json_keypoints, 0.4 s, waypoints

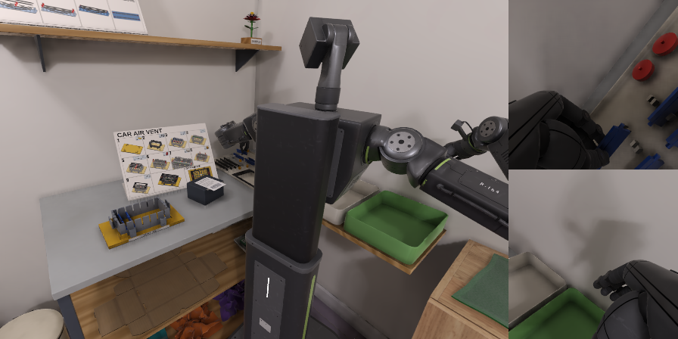R 324 -267 286, -11 51 -85, 98 18 -2, 81, tips 13 -10 103, 18 89 104, 3 90 105, -11 90 102, -24 88 86. L 469 687 51, 13 19 -97, -98 16 -10, 1, tips 12 -32 105, 20 -45 105, 5 -45 106, -8 -34 50, -18 -34 45. Base. Camera -640 -318 578, 71 58 -40, 65 -76 4
{"right": {"points": [337.1, -328.5, 388.5, 274.5, -276.2, 287.1, 373.4, -258.1, 285.3], "thumb": [12.6, -10.3, 103.3], "index": [17.7, 89.0, 104.3], "middle": [3.3, 89.5, 105.3], "ring": [-10.5, 89.9, 102.2], "little": [-23.6, 87.9, 85.7]}, "left": {"points": [453.1, 664.6, 168.0, 459.1, 689.0, 50.2, 479.3, 685.7, 52.4], "thumb": [12.3, -32.0, 104.7], "index": [19.8, -45.4, 105.1], "middle": [4.8, -44.9, 105.6], "ring": [-8.0, -34.3, 49.9], "little": [-17.8, -33.6, 45.2]}, "base": [0.0, 0.0, 0.000]}

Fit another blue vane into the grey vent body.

{"right": {"points": [337.5, -328.6, 388.3, 274.8, -276.2, 287.1, 373.7, -258.1, 285.2], "thumb": [12.5, -10.3, 103.3], "index": [17.8, 89.0, 104.3], "ring": [-10.6, 89.9, 102.2]}, "left": {"points": [453.6, 664.4, 175.7, 459.8, 688.5, 57.9, 479.5, 685.2, 60.0], "thumb": [12.6, -36.6, 103.4], "index": [19.6, -44.3, 105.1], "middle": [5.0, -42.9, 104.3], "ring": [-8.0, -34.5, 51.2], "little": [-17.8, -33.6, 46.8]}, "base": [0.2, -0.1, 0.000]}
